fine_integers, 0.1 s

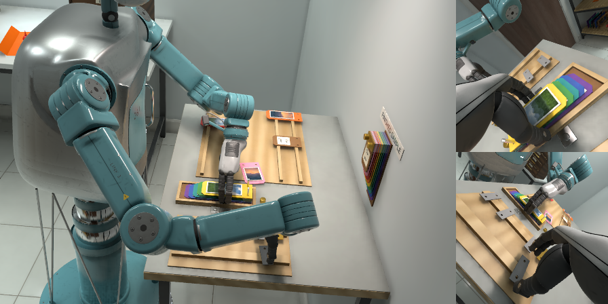R 496 -312 43, 0 1 -100, -15 99 1, 65, tips 15 7 125, 21 87 125, 4 87 125. L 389 -103 25, 0 0 -100, 0 100 0, 65, tips 15 -7 124, 21 -87 126, 4 -86 125. Base. Camera 390 -1080 808, 0 83 -56, 100 5 7
49559,-31222,4258,2435,-31297,-215,6478,1472,704,12451,2126,8696,12530,437,8668,12492,38851,-10333,2498,-1,-31396,55,6498,1493,-661,12389,2092,-8700,12571,407,-8618,12511,0,0,0

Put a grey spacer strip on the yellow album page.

49533,-31253,4261,2434,-31297,-214,6507,1479,707,12453,2120,8724,12526,442,8688,12494,38852,-10334,3098,-4,-31398,60,6577,1510,-599,12387,2087,-8729,12569,412,-8645,12513,-1,2,0
